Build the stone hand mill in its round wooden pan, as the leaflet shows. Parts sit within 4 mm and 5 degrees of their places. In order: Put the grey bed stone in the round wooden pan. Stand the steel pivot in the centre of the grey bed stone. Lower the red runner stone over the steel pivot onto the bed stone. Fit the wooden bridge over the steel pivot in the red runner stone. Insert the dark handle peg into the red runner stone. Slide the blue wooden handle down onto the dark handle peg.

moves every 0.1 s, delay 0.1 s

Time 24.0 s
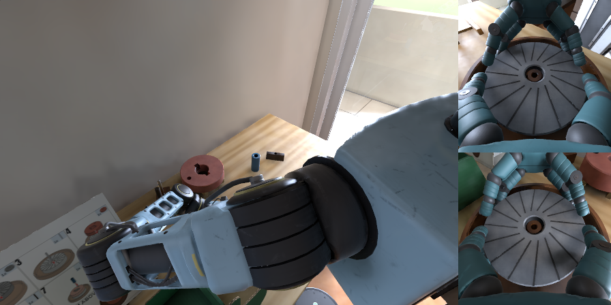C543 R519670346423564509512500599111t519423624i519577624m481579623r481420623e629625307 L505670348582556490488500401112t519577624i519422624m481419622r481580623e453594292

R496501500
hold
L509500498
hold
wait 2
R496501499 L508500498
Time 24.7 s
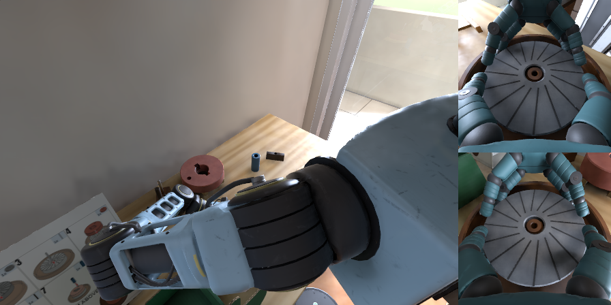C543 R519671346423564509512500599111t519423624i519577624m481579623r481420623e628625307 L505671348582557490488500401112t519577624i519422624m481419622r481579623e453595292

R497501499 L506500498
R499500498 L504500498
R501500498 L501499498500500499500
R503500498 L498499499
R505500497m500454511r500547512 L495499499
R506500497 L494499500
R508498497m500456510 L493498500
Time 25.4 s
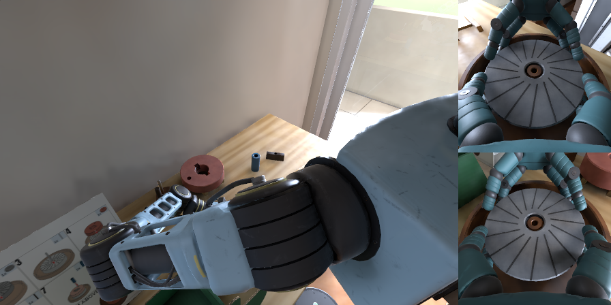C543 R520671346423563509511500599111t519423624i519577624m481576625r481424625e630624307 L503671348582556490488500401112t519577624i519422624m481423625r481575626e453595292

R509496498t500495497i500504497m500463509r500536509 L493495501t500506496i500494496m500535509r500467508
R509489498m500467508r500532507 L494489501t500508495i500493495m500529508r500473507
R508482498i500504497m500471507r500528506 L495481501m500524506r500477506
R506473499m500475506r500524505 L497471501m500519505r500482505e491485495
R504468501501500502500t500505503i500495503m500473506r500526505 L500463503500498500500i500498499m500513504r500487504e488480493
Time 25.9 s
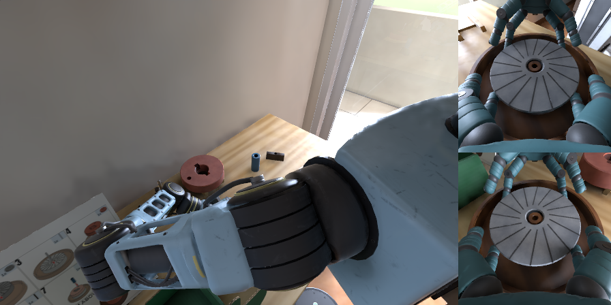C543 R525666345424564509512500599111t519419621i519582621m481567629r481434629e634623305 L498666349582557490488500401112t519584620i519416620m481434629r481567629e451592291

R503469504501499502500t500505504m500476506r500522506 L500456510500494501500m500508502r500492503
R505478507500498502500t500505504i500495504m500485503r500515503 L498454519500489502500m500489497r500510497
R507485512500498502500t500505503i500496503m500508499r500493499 L495450529500485503500m500476490r500523490
R509491515500497502500t500506504i500491506m500515497r500486497 L495448536500482504500m500476489r500523489
R510494517501497502500t500506503i500495503m500515497r500486497 L495447539500479504500m500484491r500516491
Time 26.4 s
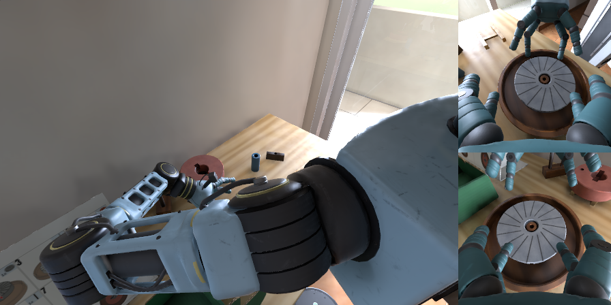C543 R526657349421561507509500600111t519427627i519574627m481552634r481448633e636623307 L497646358580560503504500400112t519584620i519415619m481424625r481576625e446582287

R511496517500496502500t500510504i500490505 L495447540500478504500
R510496517500496503500t500505502i500493503m500497501r500502501 L495447541499478504500m500496497
R510496517500497503500t500514504i500477506m500474502r500526502 L494447541499478505500
R510496517501497503500t500507501i500493501m500498499r500501499 L495447541499478505500
R510496517501497502500t500511500i500492499m500502498r500499498 L495448540499478505500e497482510
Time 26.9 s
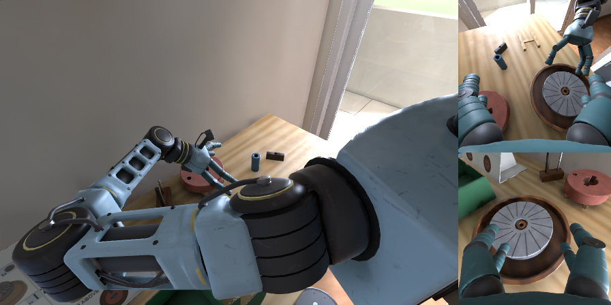C543 R530655357419559503504500600098t519441632i519556633m481546634r481455634e641624316 L493623377570566527536499407112t519584620i519415619m481415620r481584620e444575287

R510496517500496502500t500503500i500498500m500502499r500499499 L497454536499480504500
R510496517500497502500t500515502i500477502m500477499r500524499 L497462530499484503500
R510496517500497503500t500504499i500498499m500498499r500503499 L499474520499489502500
R510496517500497503500t500506499i500495498m500501499r500501499 L499484511
R510496516500496503500t500501499i500503498m500499499r500499499 L500493504500497501500
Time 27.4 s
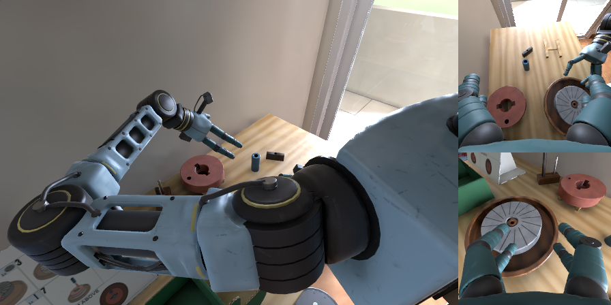C543 R533653364417556499499500600079t519452632i519547632m481544632r481458632e644623324 L491608389560569540556500417112t519584620i519415619m481415620r481584620e444570292

R510496516500496502500t500509500i500486500m500479497r500522497
R510496517500497502500t500503499i500498499m500498499r500503499
R509496517500497502500t500508500i500491499m500496500r500504500
R509496517500497503500m500493499r500505499
R510496517501496503500t500515499i500478497m500473494r500526494
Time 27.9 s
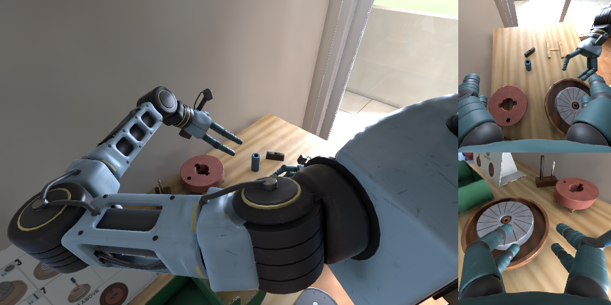C543 R537652372415553495494500600061t519461631i519538631m481534631r481467631e647622332 L490608390559570541557500418112t519584620i519415619m481415620r481584620e444570292

R510496517500496503500t500508500i500495500m500495500r500504500
R510496517500496502500t500508500i500495500m500498501r500501501
R509496517500497502500t500505500i500496500
R510496516500497502500t500505500i500495500m500497501r500502501
R510496516500497503500t500505500
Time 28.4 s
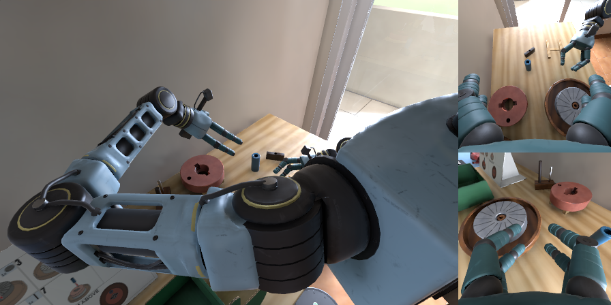C543 R540650379414550490489500599038t519473631i519527631m481524631r481476631e648621337 L491608390559570541557500418112t519584620i519415619m481415620r481584620e444570292

R509496516500497503500t500505500i500496500m500497500
R508497514500497502500t500503499m500496499r500503499
R507497512500498502500t500511496i500483495m500483494r500517494
R505498508500498501500t500501500i500498500m500501500r500500501
R503499505t500506499i500491498m500492498r500509498
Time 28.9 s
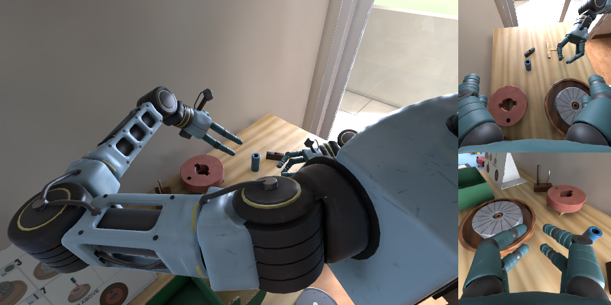C543 R543649385413547486485500599017t519483629i519517629m481513629r481486629e648620341 L491608390559570541557500418112t519584620i519415619m481415620r481584620e444570292

Rt500496502i500505502m500508502r500492502
Rm500506502
Rr500493502
Ri500503501
hold
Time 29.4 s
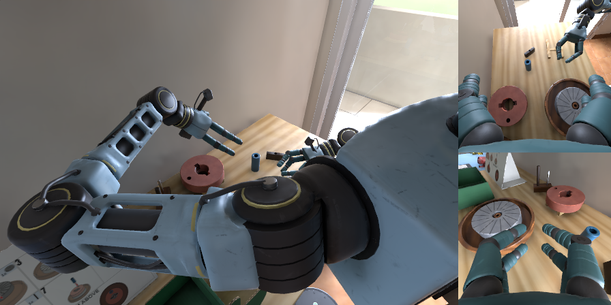C543 R543649386413547486484500599025t519479631i519521631m481520631r481479631e647620342 L491608390559570541557500418112t519584620i519415619m481415620r481584620e444570292

hold
hold
R502499498
L502499499
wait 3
L501500500 B500500501
B503501507
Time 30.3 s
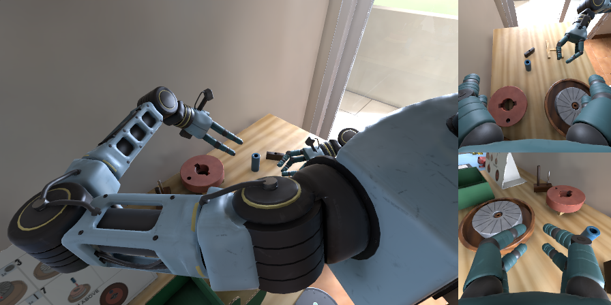C543 R544649386413547486484500599025t519479631i519521631m481520631r481479631e648620342 L491608390559570541557500418112t519584620i519415619m481415620r481584620e444570292

B507502520
B512504535
B517505548
B522507559
B525508568
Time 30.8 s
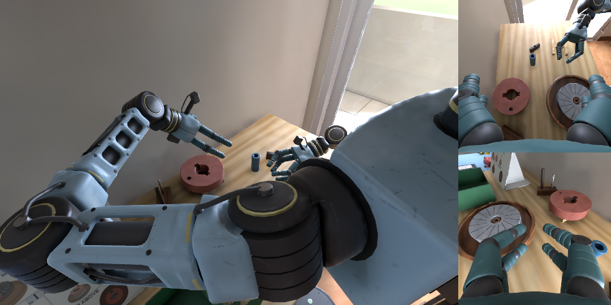C543 R530649387415547476473500596025t519479631i519521631m481520631r481479631e635620357 L477608385554570547566500424112t519584620i519415619m481415620r481584620e440570281

B527510575
B527510578
B527510577
B526509573
B524508567
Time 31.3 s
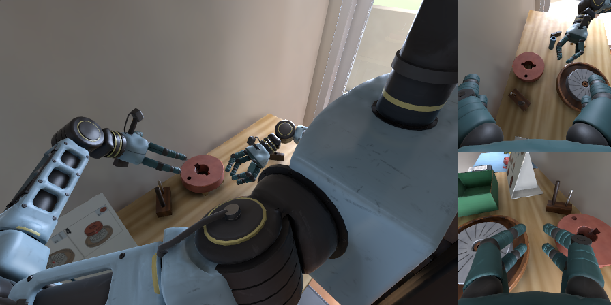C543 R494649382424547454448500586025t519479631i519521631m481520631r481479631e604620382 L443608366540569560583500445112t519584620i519415619m481415620r481584620e436570255

B521507559
B517506548
B512504534
B507502519
L503498500500500500500
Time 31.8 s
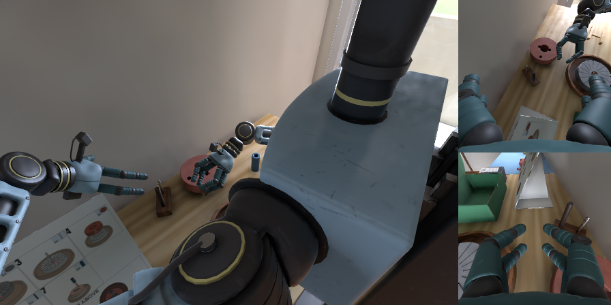C543 R473649374433547442435500576025t519479631i519521631m481520631r481479631e585620391 L426608350529569566591500460112t519584620i519415619m481415620r481584620e437570242

hold
hold
L501500500
hold
hold
